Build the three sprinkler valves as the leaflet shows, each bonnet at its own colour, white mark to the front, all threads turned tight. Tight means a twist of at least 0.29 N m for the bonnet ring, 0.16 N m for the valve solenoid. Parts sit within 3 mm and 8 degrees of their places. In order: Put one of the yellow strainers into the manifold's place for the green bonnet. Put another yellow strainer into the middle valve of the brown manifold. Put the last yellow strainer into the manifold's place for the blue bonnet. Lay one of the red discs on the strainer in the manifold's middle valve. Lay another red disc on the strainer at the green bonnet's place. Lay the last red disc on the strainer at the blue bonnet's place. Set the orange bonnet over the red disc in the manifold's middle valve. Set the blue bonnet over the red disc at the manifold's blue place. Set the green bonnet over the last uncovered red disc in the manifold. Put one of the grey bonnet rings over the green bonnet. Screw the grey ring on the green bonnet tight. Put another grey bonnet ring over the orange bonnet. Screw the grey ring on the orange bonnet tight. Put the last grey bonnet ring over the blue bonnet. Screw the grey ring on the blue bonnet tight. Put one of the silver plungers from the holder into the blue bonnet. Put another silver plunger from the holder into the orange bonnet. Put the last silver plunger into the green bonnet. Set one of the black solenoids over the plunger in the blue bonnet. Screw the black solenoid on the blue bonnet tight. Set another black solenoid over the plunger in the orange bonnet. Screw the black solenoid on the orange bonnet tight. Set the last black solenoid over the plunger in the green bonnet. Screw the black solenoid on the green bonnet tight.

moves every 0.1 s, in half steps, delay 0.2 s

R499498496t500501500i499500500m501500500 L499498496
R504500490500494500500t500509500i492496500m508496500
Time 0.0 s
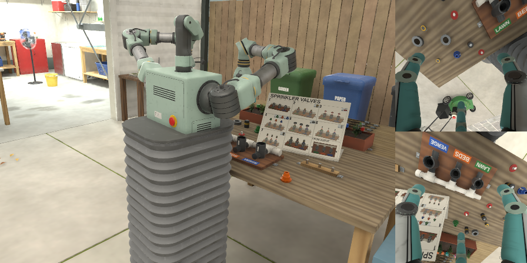C519 R556592651500600500437500577142t500418647i571541647m429541647e588539588 L486584692500600500563500423142t500582647i571459647m429459647e416527684

R511504483500486500500t500512500i490494500m510494500
R530524462500474500500t500511500i491494500m509494500 L500496497
R550550440500460500500t500508499i491495499m509495499
R570576420500450500500t500506500i491495500m509495500
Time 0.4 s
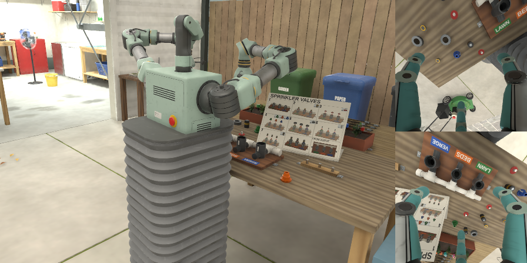C519 R558593649500600500432500573125t500429647i561535647m439535647e590539586 L486584692500600500563500423142t500582647i571459647m429459647e416527684

R580592407500446500500t500505500i491495500m509495500
R584598400500444500500t500506500i490494500m510494500
R586600399500444500500t500507500i490494500m510494500
R583598402500444500500t500508500i490494500m510494500
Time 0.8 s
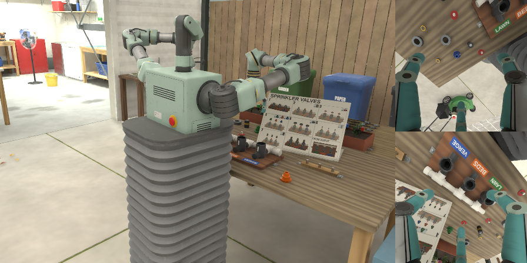C519 R571607635500600500413500550104t500437647i551529647m449529647e603548572 L486584692500600500563500423142t500582647i571459647m429459647e416527684

R580596404500446500500t500508500i490494500m510494500
R571584413500446500500t500508500i490494500m510494500
R560570427500446500500t500508500i490494500m510494500
R544552445500448500500t500508500i489494500m511494500
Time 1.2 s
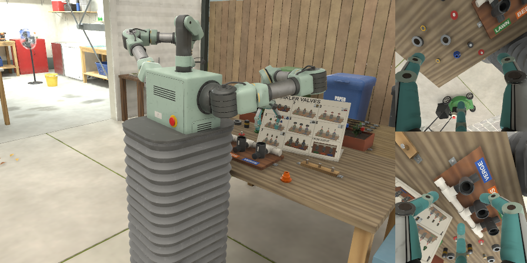C519 R585624620500600500402500520080t500446647i539523647m461523647e612557555 L486584692500600500563500423142t500582647i571459647m429459647e416527684

R529536463500454500500t500511500i489494500m511494500
R516520479500468500500t500512500i495497500m505497500
R507508490500482500500t500512500i495497500m505497500
Rt500512500
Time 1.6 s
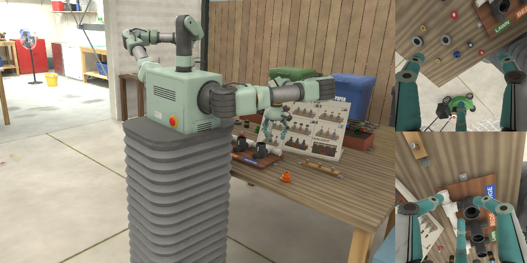C519 R591631613500600500400500492054t500458647i528516647m472516647e614560547 L486584692500600500563500423142t500582647i571459647m429459647e416527684

Rt500503499i493496498m507496498
Rt500510496i484491493m516491493
Rt500503499i497498499m503498499
Rt500510498i492495497m508495497
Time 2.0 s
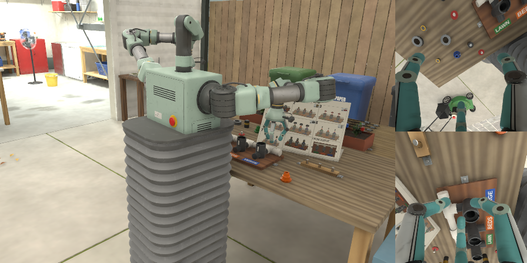C519 R591632613500600500401500489037t500468646i521512645m479512645e614560547 L486584692500600500563500423142t500582647i571459647m429459647e416527684

Rt500499502i509505503m491505503
R499494496i508504503m492504503
R497494494
hold
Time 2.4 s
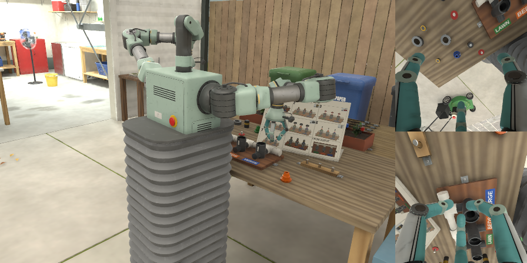C519 R591632612500600500401500489035t500473646i521512645m479512645e614560547 L486584692500600500563500423142t500582647i571459647m429459647e416527684

Ri501501500
hold
hold
B500501501
B499507506
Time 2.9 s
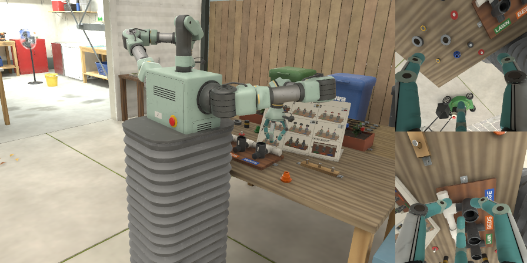C519 R591631612500600500401500489041t500471646i525514646m475514647e615560547 L486584692500600500563500423142t500582647i571459647m429459647e416527684

R500498497 B497517516
B495529528
B493539539
B491549548
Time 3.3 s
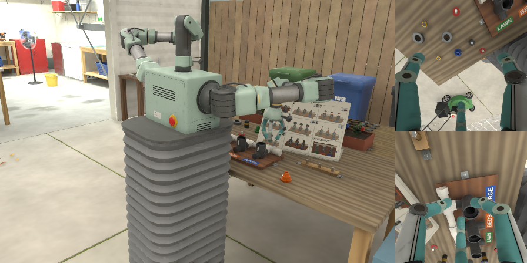C519 R586632619499600501401499486041t500471646i525514646m475514647e611560556 L478584695499600500566501425142t500582647i571459647m429459647e407527685

B489556555
B488560560
B488562562
B488561561
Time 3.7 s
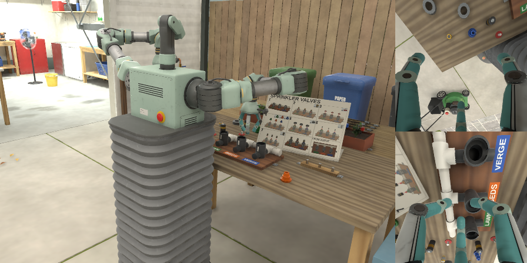C519 R558631649500600500404499471041t500471646i525514646m475514647e593559589 L440584708500600499577500436142t500582647i571459647m429459647e372527686

B488559558
B489554554
B491547547
B493538538
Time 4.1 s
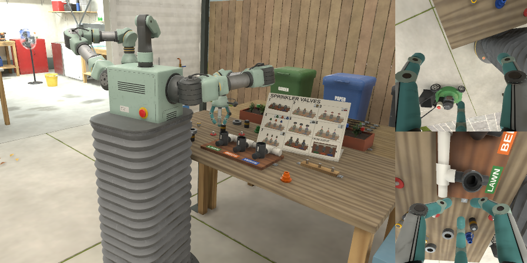C519 R523631675500600500410500456041t500471646i525514646m475514647e568559621 L397584713500600499586500450142t500582647i571459647m429459647e335527681

B495528527
B498516516
B501508509
B507512513
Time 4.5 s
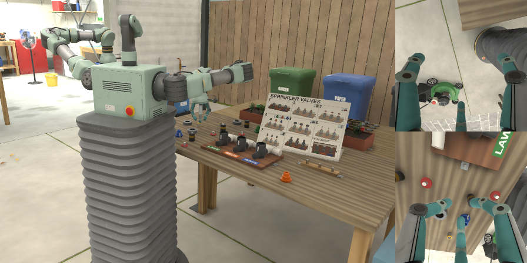C519 R504631686500600500415500448041t500471646i525514646m475514647e554560636 L375584713500600500590499457142t500582647i571459647m429459647e316526676

B514526525
B520541538
B524550546
B525552549
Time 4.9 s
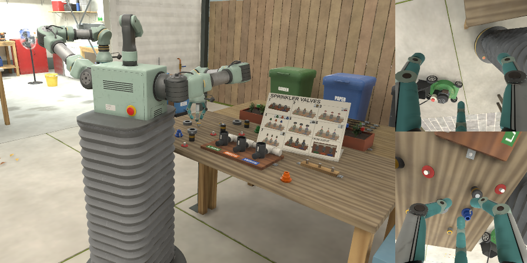C519 R495632697498600501418499443041t500471646i525514646m475514647e544560653 L365583716499600500593501463142t500582647i571459647m429459647e305527677

B524548545
B519538536
B511523522
hold
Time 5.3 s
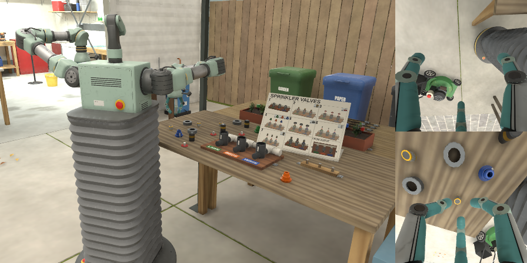C519 R463631724501600499426500433041t500471646i525514646m475514647e523559683 L331586727501600499597499475142t500582647i571459647m429459647e282527677

hold
hold
hold
hold
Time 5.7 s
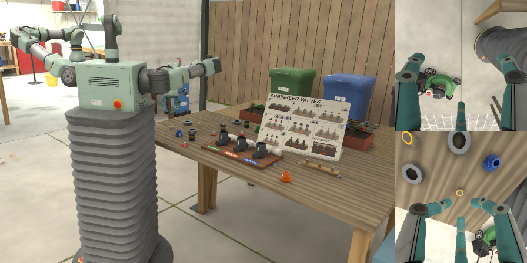C519 R464631723499600500427500432041t500471646i525514646m475514647e521560685 L332583724499600500597501476142t500582647i571459647m429459647e280526677

hold
hold
hold
hold
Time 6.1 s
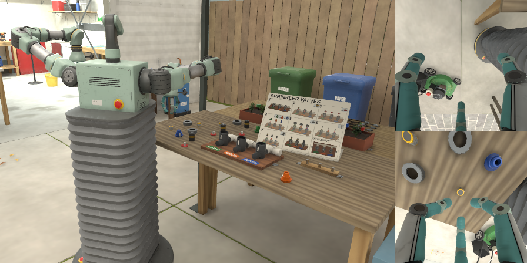C519 R462631725500600499427500432041t500471646i525514646m475514647e520560687 L329585726500600499597500476142t500582647i571459647m429459647e279527677

hold
hold
hold
R500524500
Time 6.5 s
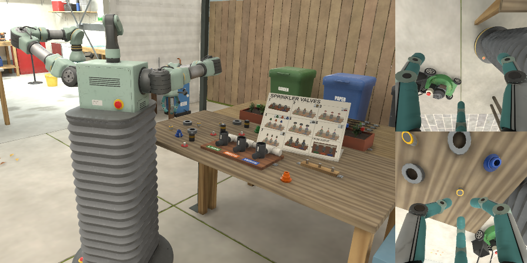C519 R462631725500600500427500432041t500471646i525514646m475514647e520560686 L330584725500600500597500476142t500582647i571459647m429459647e279527677

R500552500
R500582500
R500592503
R501580501
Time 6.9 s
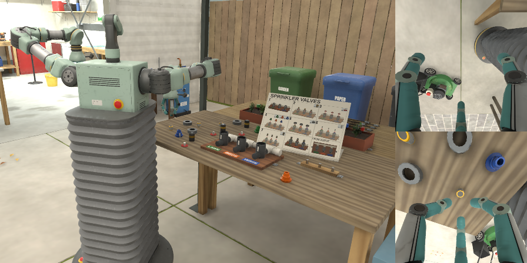C519 R462638725500600500427500432041t500471646i525514646m475514647e520564687 L330584726500600500597500476142t500582647i571459647m429459647e279527677

R500556500
R500530500
hold
hold
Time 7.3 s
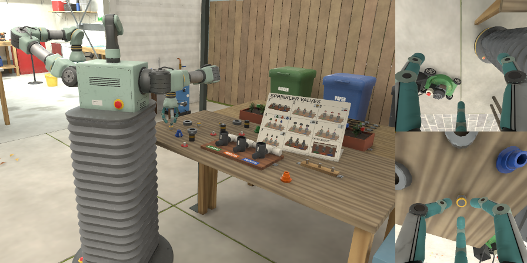C519 R462650726500600499427499432041t500471646i525514646m475514647e519572688 L330584726500600500597500476142t500582647i571459647m429459647e279527677

hold
hold
R503510497
R501522496t500504500i497498500m504498500
R501528496t500502499i497498499m504498498
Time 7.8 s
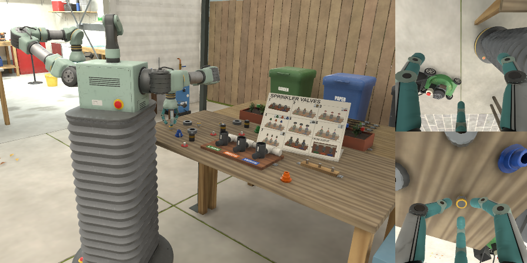C519 R462650726500600500427500432041t500471646i525514646m475514647e519572688 L330584726500600500597500476142t500582647i571459647m429459647e279527677

R501526496t500506498i492496497m509495497
Rt500506500i495497500m506497500
Rt500509501i492495501m508496501
Rt500509502i493496502m506497502
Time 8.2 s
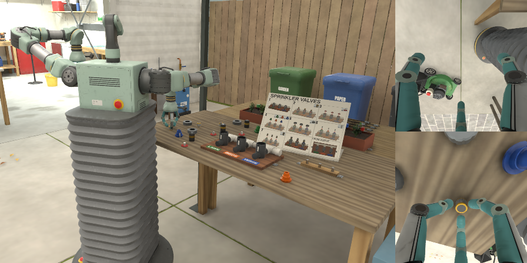C519 R462655726500600500427499432028t500477645i519511645m482510645e518575688 L330584726500600500597500476142t500582647i571459647m429459647e279527677

Rt500501500i498499499m503499499
Rt500504497i493496496m508496496
Rt500508494i488493492m512493492
Rt500509495m512493493
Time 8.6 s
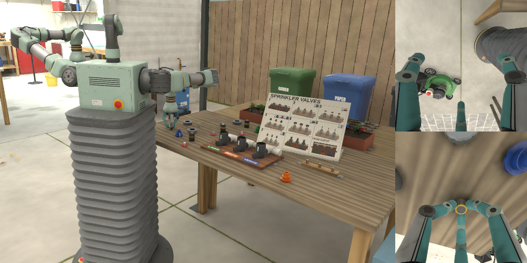C519 R462655726500600500427500432021t500481646i516509646m485509646e518575688 L330584726500600500597500476142t500582647i571459647m429459647e279527677

R501496496
R506478492
R516458485t500508497
R543438461 L501496496
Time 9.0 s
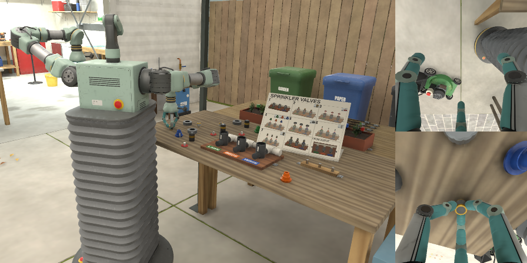C519 R462655725500600500427500432019t500482645i516508645m486508645e519575688 L330584726500600500597500476142t500582647i571459647m429459647e279527677

R573430434
R598434409
R612444395
R618454389
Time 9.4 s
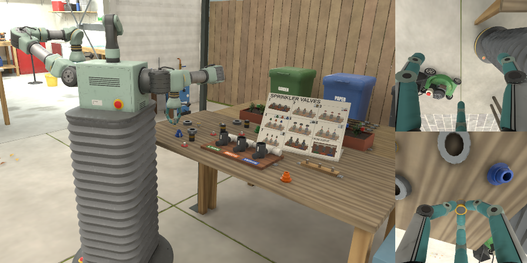C519 R472644717500600500427500432019t500482645i516508645m486508645e529568678 L330584726500600499597500476142t500582647i571459647m429459647e279527677

R621460386e583470345
R621460386e570476338
R620462388
R620458388
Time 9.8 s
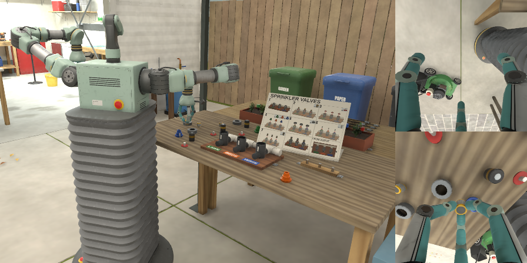C519 R492638699499600500427500432019t500482645i516508645m486508645e544563653 L330584725500600499597500476142t500582647i571459647m429459647e279528677

R620462388
R621462386
R620462388
R618468389e484552333
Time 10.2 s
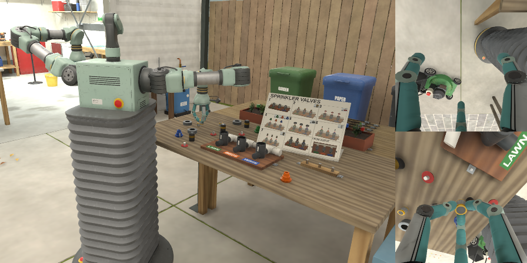C519 R513631680499600500427500432019t500482645i516508645m486508645e551564621 L330584725500600500597500476142t500582647i571459647m429459647e279527677

R612476395e473558356
R594496410e472552384
R571514433e475540421
R544526459
